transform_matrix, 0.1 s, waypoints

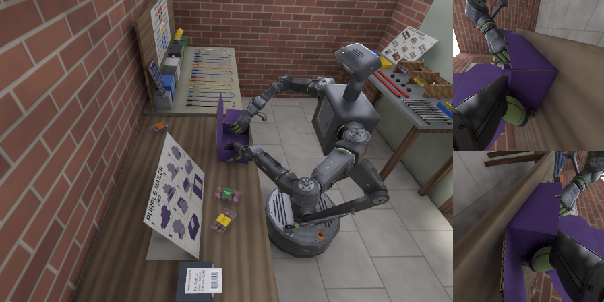R 530 -143 22, 74 -5 -66, 5 100 -2, 0, tips 18 39 124, 24 51 125, 5 52 124, -12 51 122, -27 50 109. L 545 80 27, 65 -8 -75, 10 100 -2, 11, tips 15 -31 123, 21 -57 123, 5 -58 123, -12 -57 121, -28 -60 109. Base. Camera 561 972 905, 0 -73 -68, -100 -4 4
right matrix: -0.665 0.053 0.745 0.530 0.020 0.998 -0.054 -0.143 -0.747 -0.021 -0.665 0.022; gripper: 0.000; thumb: 0.018 0.039 0.124; index: 0.024 0.051 0.125; middle: 0.005 0.052 0.124; ring: -0.012 0.051 0.122; little: -0.027 0.050 0.109
left matrix: -0.750 0.098 0.654 0.545 0.061 0.995 -0.078 0.080 -0.659 -0.019 -0.752 0.027; gripper: 0.011; thumb: 0.015 -0.031 0.123; index: 0.021 -0.057 0.123; middle: 0.005 -0.058 0.123; ring: -0.012 -0.057 0.121; little: -0.028 -0.060 0.109
base: 0.000 0.000 0.000

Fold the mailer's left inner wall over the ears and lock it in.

right matrix: -0.655 0.050 0.754 0.530 0.015 0.998 -0.053 -0.146 -0.756 -0.023 -0.654 0.012; thumb: 0.020 0.073 0.106; index: 0.019 0.035 0.117; middle: 0.005 0.046 0.121; ring: -0.012 0.046 0.119; little: -0.027 0.049 0.108
left matrix: -0.735 0.111 0.669 0.549 0.067 0.994 -0.092 0.076 -0.675 -0.023 -0.738 0.032; gripper: 0.033; thumb: 0.014 -0.020 0.124; index: 0.021 -0.069 0.125; middle: 0.005 -0.069 0.125; ring: -0.012 -0.070 0.122; little: -0.027 -0.072 0.109
